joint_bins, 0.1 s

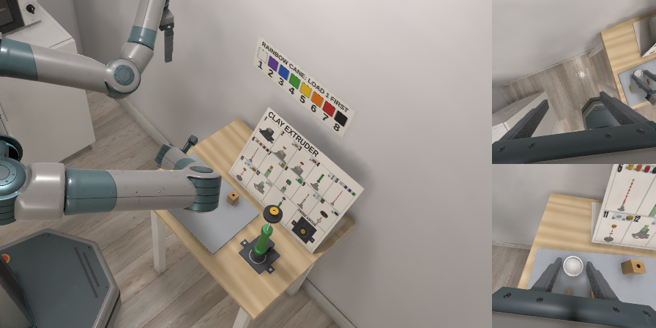R joints 76 18 -126 93 -155 52 -76, 662 -65 32, 56 11 -82, 19 -98 1, 62. L joints 66 -24 51 87 -64 -115 -50, 676 308 310, 0 0 -100, 0 -100 0, 128. Torso joints 811. Base. Camera 146 -857 1434, 39 44 -81, 85 -51 13

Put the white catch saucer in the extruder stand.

128 128 128 127 128 128 128 123 128 128 128 128 128 128 128 255 128 128 128 128
